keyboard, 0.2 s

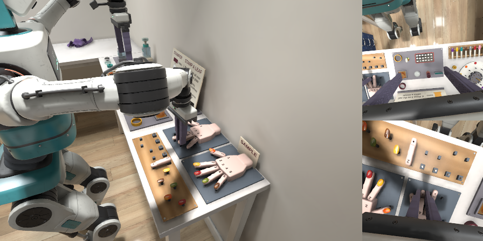R 0 520 584, 0 100 0, -54 0 84, 15. L -248 286 889, 0 100 0, -46 0 89, 128. Base. Camera 556, 0 59 81, 100 0 0

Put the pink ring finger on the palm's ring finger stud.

R> f4 x15
